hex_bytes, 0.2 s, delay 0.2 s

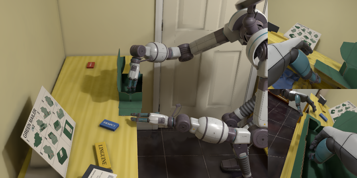R -14 1079 1764, -7 100 3, -31 1 -95, 16, tips 19 39 153, 29 73 153, 6 78 154. L 27 1088 1464, -75 29 59, 66 42 62, 100, tips 21 3 153, 30 -118 155, 6 -119 155. Base. Camera 1902, -1 52 85, 100 1 0

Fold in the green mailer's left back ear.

800800800800800800D6D8008008008008008008008008007FC7FD80380080080028F800800800800800800800800800800800800
